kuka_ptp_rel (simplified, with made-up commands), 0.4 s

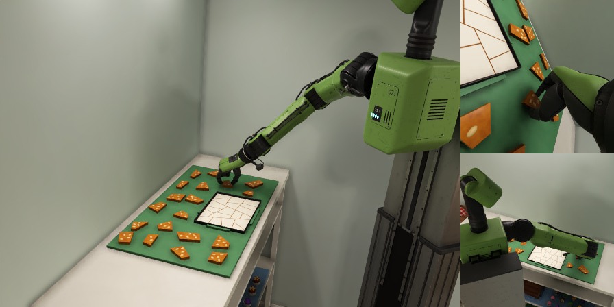R joints -40 63 85 -28 61, 274 -613 878, -11 -37 -92, 95 -32 2, 18, tips 15 23 124, 16 69 125, 6 44 67, -10 42 60. Torso joints 856. Base. Camera 949 847 1618, -39 -85 -36, -92 40 7

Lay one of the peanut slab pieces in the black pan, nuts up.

PTP_REL {A1 -10.83, A2 13.10, A3 7.17, A4 -5.37, A5 16.29}
GRIP(14.2)
SET_thumb({thumb_x -1.1, thumb_y 2.4, thumb_z 0.4})
SET_index({index_x -0.1, index_y -2.2, index_z 0.3})
SET_middle({middle_x 0.0, middle_y 0.0, middle_z 1.1})
